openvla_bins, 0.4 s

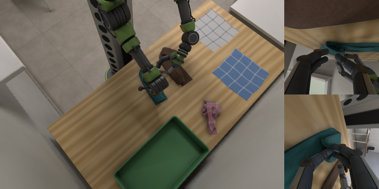R 44 -96 1016, -17 -49 85, -14 -85 -52, 0, tips 0 -6 143, 12 7 145, -12 7 145. L 104 -152 1021, -75 37 54, 23 92 -32, 16, tips 0 17 145, 12 -15 146, -12 -16 146. Base. Camera 1750, 1 -33 -94

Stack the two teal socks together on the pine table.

128 128 127 128 128 128 0 128 128 128 128 128 128 128 128 128 128 128 128 128 128 128 31 128 128 128 128 128 128 128 128 128 128 128 128
